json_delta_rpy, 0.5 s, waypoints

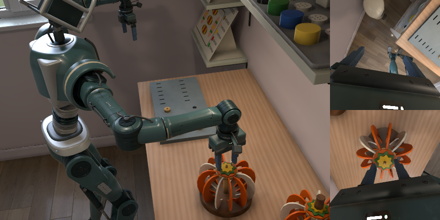R 337 -627 1029, 0 0 -100, -100 9 0, 50. L 453 343 1106, 0 0 -100, 0 -100 0, 110. Base. Camera -226 -1318 1902, 37 72 -59, 86 -50 -7

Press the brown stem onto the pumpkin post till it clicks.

{"right": {"position": {"x": 1.9, "y": 144.7, "z": 0.7}, "rotation": {"roll": 0.1, "pitch": 0.1, "yaw": 27.9}}, "left": {"position": {"x": -0.1, "y": 0.3, "z": 0.1}}, "base": {"forward": 0.0, "left": 0.1, "turn_left": 0.0}}
